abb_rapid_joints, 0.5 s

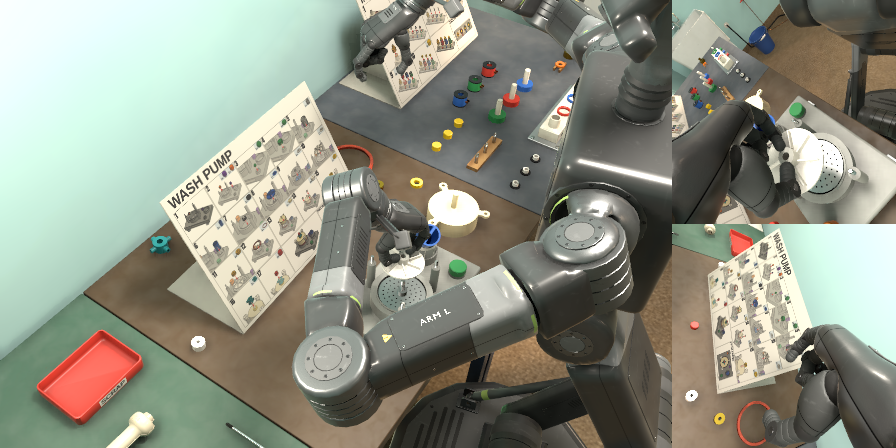R joints 56 64 -36 118 84 -80 6, 418 -248 1140, 0 1 -100, 76 65 1, 41, tips 15 8 117, 15 85 119, 6 44 74, -10 40 66, -21 39 59. L joints 68 40 -79 119 100 -71 -51, 275 56 995, 1 2 -100, 56 83 2, 6, tips 18 -31 107, 19 -61 108, 6 -45 63, -10 -42 56, -22 -42 51. Torso joints 390. Base. Camera 100 855 1927, 24 -65 -72, -94 -35 1
T_ROB_R: MoveAbsJ [56.4,63.9,-35.9,118.3,84.0,-79.5,6.1], vmax, fine, tool0;
T_ROB_R: g_MoveTo 41.2;
T_ROB_R: Set_thumb [15.1,8.4,117.4];
T_ROB_R: Set_index [15.1,85.4,118.5];
T_ROB_R: Set_middle [6.4,43.9,73.8];
T_ROB_R: Set_ring [-9.9,40.4,65.7];
T_ROB_R: Set_little [-21.3,38.8,59.3];
T_ROB_L: MoveAbsJ [67.6,40.4,-79.5,119.1,100.5,-70.6,-50.9], vmax, fine, tool0;
T_ROB_L: g_MoveTo 6.5;
T_ROB_L: Set_thumb [18.2,-31.3,106.6];
T_ROB_L: Set_index [18.5,-60.7,108.1];
T_ROB_L: Set_middle [6.4,-44.9,62.9];
T_ROB_L: Set_ring [-10.4,-42.1,55.9];
T_ROB_L: Set_little [-22.1,-42.3,50.8];
Set_torso [389.9];
Set_base [0.0,0.0,0.0];

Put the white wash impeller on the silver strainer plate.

T_ROB_R: MoveAbsJ [56.3,64.0,-35.9,118.3,84.1,-79.4,6.0], vmax, fine, tool0;
T_ROB_R: Set_thumb [14.3,8.5,117.4];
T_ROB_R: Set_index [15.1,85.6,118.5];
T_ROB_R: Set_middle [6.4,43.9,73.9];
T_ROB_R: Set_ring [-10.0,39.7,65.3];
T_ROB_R: Set_little [-21.3,38.8,58.7];
T_ROB_L: MoveAbsJ [62.1,37.4,-83.4,114.9,93.9,-65.8,-53.0], vmax, fine, tool0;
T_ROB_L: g_MoveTo 0.0;
T_ROB_L: Set_thumb [18.9,-39.7,102.1];
T_ROB_L: Set_index [20.2,-50.4,102.5];
T_ROB_L: Set_ring [-10.6,-42.4,55.8];
T_ROB_L: Set_little [-21.6,-41.9,51.0];
Set_base [-0.1,0.0,0.0];
